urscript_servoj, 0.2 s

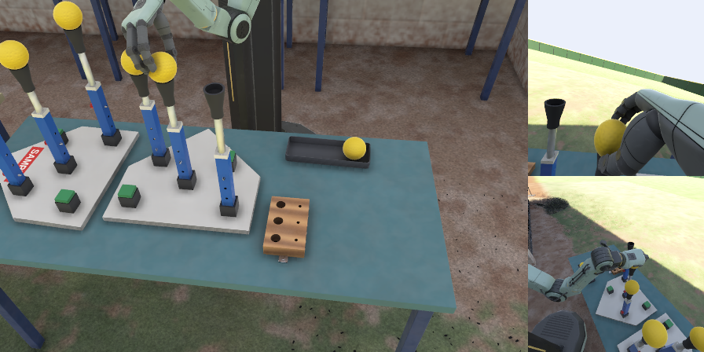R joints 84 36 106 31 -86 6, 305 -643 438, 50 -15 -85, 32 -88 35, 67, tips 20 10 149, 31 96 150, 8 96 150, -14 51 67. Torso joints 626. Base. Camera 1193 -1075 991, -54 46 -71, 67 74 -3
servoj([1.4636, 0.6341, 1.8528, 0.5463, -1.5090, 0.0978])
rq_move(106)
set_thumb([0.020, 0.010, 0.149])
set_index([0.031, 0.096, 0.150])
set_middle([0.008, 0.096, 0.150])
set_ring([-0.014, 0.051, 0.067])
set_torso([0.626])
set_base([0.000, 0.000, 0.0000])

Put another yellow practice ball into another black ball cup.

rq_move(97)
set_thumb([0.020, 0.007, 0.148])
set_index([0.031, 0.098, 0.150])
set_middle([0.008, 0.098, 0.150])
set_base([0.000, 0.000, 0.0003])
